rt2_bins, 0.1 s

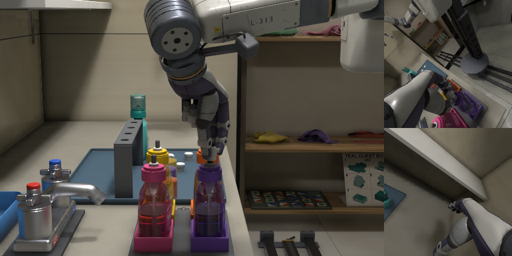R 568 -259 393, 0 0 -100, 100 0 0, 96, tips 15 -12 123, 21 106 124, 4 106 125, -13 107 122, -28 104 102. L 371 570 165, 0 -3 -100, 23 97 -3, 13, tips 16 -33 124, 25 -60 125, 7 -61 125, -10 -43 56, -22 -42 51. Base. Camera 244 1483 377, 16 -97 -19, -99 -17 0

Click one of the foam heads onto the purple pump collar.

0 128 128 128 128 128 128 0 128 128 128 128 128 128 128 128 128 128 128 128 128 128 128 128 128 128 128 128 128 255 128 128 128 128 128 128 128 128 128 128 128 128 128 128 128 128 128 128
